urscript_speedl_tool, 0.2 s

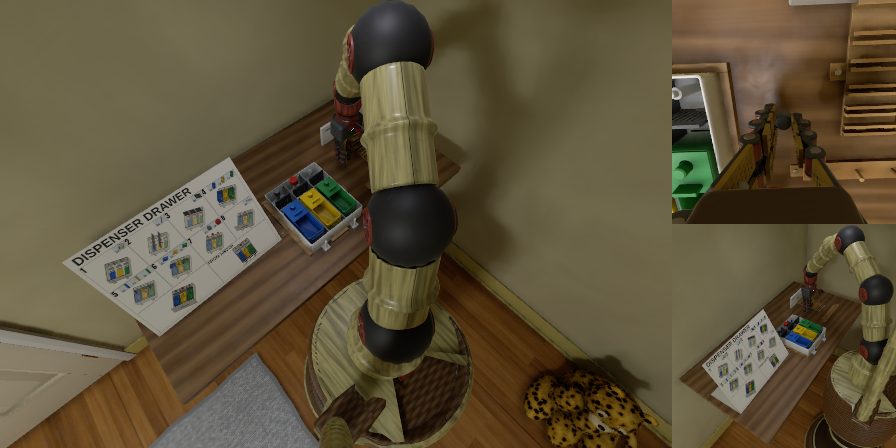R 30 795 702, -2 100 2, 74 0 67, 17. Base. Camera 861, 0 87 48, 100 0 0

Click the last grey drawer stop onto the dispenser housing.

speedl(in_tool([0.058, -0.189, -0.147, -0.01, 0.27, 0.00]), a=5)
rq_move(255)
set_base([0.000, 0.000, 0.00])
